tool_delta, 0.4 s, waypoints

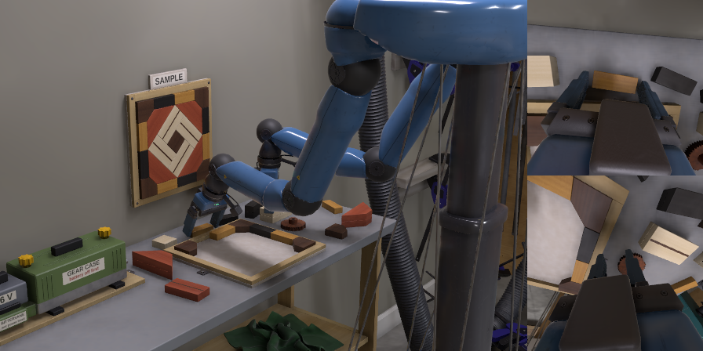R 19 778 2178, 0 100 0, 7 -1 100, 36. L -178 827 2143, -31 90 32, 73 0 69, 91. Base. Camera 852, 0 30 95, 100 0 0

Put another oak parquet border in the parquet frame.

R500500500500500500500 L516500477500468500500 B500500500
